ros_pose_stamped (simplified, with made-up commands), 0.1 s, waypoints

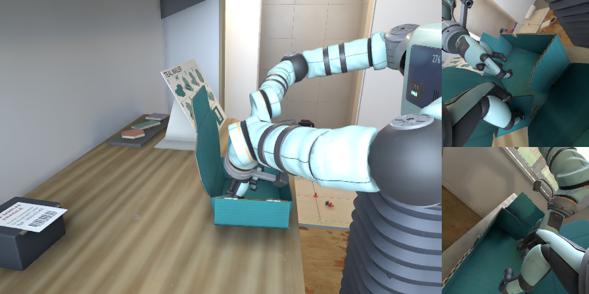R 440 50 51, 0 0 -100, 22 97 0, 25, tips 14 13 90, 13 65 92, 5 36 63. L 497 135 39, 28 12 -95, -2 99 12, 0, tips 13 -34 103, 17 -44 104, 3 -42 104. Base. Camera 446 764 416, 11 -93 -35, -99 -12 0
right_pose: {position: {x: 0.4400, y: 0.0504, z: 0.0509}, orientation: {x: 0.113, y: 0.994, z: 0.002, w: 0.001}}
right_gripper: {position: 0.0255}
right_thumb: {thumb_x: 0.0137, thumb_y: 0.0128, thumb_z: 0.0902}
right_index: {index_x: 0.0132, index_y: 0.0654, index_z: 0.0917}
right_middle: {middle_x: 0.0051, middle_y: 0.0364, middle_z: 0.0626}
left_pose: {position: {x: 0.4968, y: 0.1347, z: 0.0390}, orientation: {x: -0.003, y: 0.988, z: 0.063, w: 0.143}}
left_gripper: {position: 0.0000}
left_thumb: {thumb_x: 0.0128, thumb_y: -0.0337, thumb_z: 0.1031}
left_index: {index_x: 0.0171, index_y: -0.0442, index_z: 0.1041}
left_middle: {middle_x: 0.0031, middle_y: -0.0419, middle_z: 0.1036}
base: {forward: 0.0000, left: 0.0000, turn_left: 0.000}

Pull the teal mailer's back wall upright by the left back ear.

right_pose: {position: {x: 0.4403, y: 0.0497, z: 0.0496}, orientation: {x: 0.113, y: 0.994, z: 0.002, w: 0.000}}
right_gripper: {position: 0.0250}
right_thumb: {thumb_x: 0.0146, thumb_y: 0.0126, thumb_z: 0.0902}
right_index: {index_x: 0.0131, index_y: 0.0652, index_z: 0.0916}
right_middle: {middle_x: 0.0051, middle_y: 0.0364, middle_z: 0.0619}
left_pose: {position: {x: 0.4988, y: 0.1346, z: 0.0384}, orientation: {x: -0.001, y: 0.988, z: 0.064, w: 0.139}}
left_gripper: {position: 0.0002}
left_thumb: {thumb_x: 0.0152, thumb_y: -0.0581, thumb_z: 0.0902}
left_index: {index_x: 0.0164, index_y: -0.0285, index_z: 0.0956}
left_middle: {middle_x: 0.0037, middle_y: -0.0362, middle_z: 0.1007}
base: {forward: 0.0009, left: 0.0007, turn_left: 0.000}
